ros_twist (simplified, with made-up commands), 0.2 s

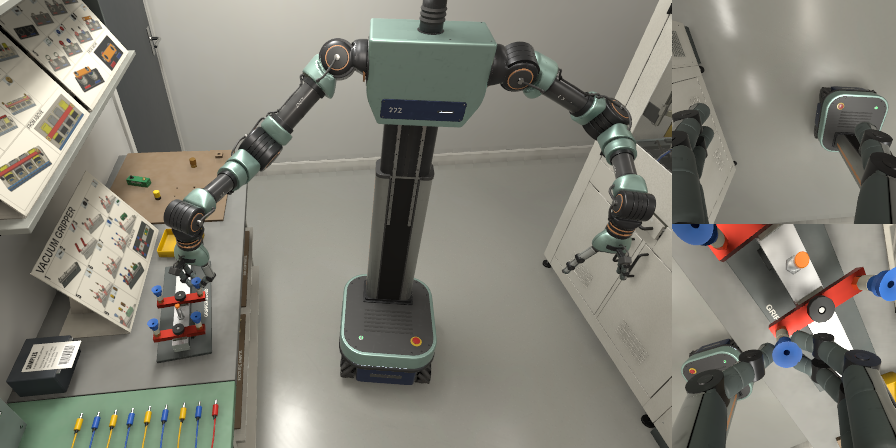R 502 -582 135, -2 -8 -100, -22 -97 9, 12, tips 0 -15 145, 12 15 146, -12 14 146. L 378 502 138, 0 0 -100, 0 -100 0, 126, tips 0 75 145, 12 -74 147, -12 -74 147. Base. Camera 1262 -159 1046, -75 -5 -66, -7 100 1

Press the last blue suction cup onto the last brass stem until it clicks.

right_twist: {linear: {x: 0.001, y: 0.001, z: -0.013}, angular: {x: 0.00, y: 0.00, z: 0.00}}
right_gripper: {position: 0.000}
right_thumb: {thumb_x: 0.000, thumb_y: 0.000, thumb_z: 0.000}
right_index: {index_x: 0.000, index_y: 0.000, index_z: 0.000}
right_middle: {middle_x: 0.000, middle_y: 0.000, middle_z: 0.000}
left_twist: {linear: {x: 0.000, y: 0.000, z: 0.000}, angular: {x: 0.00, y: 0.00, z: 0.00}}
left_gripper: {position: 0.126}
left_thumb: {thumb_x: 0.000, thumb_y: 0.000, thumb_z: 0.000}
left_index: {index_x: 0.000, index_y: 0.000, index_z: 0.000}
left_middle: {middle_x: 0.000, middle_y: 0.000, middle_z: 0.000}
cmd_vel: {linear: {x: 0.000, y: 0.000}, angular: {z: 0.00}}
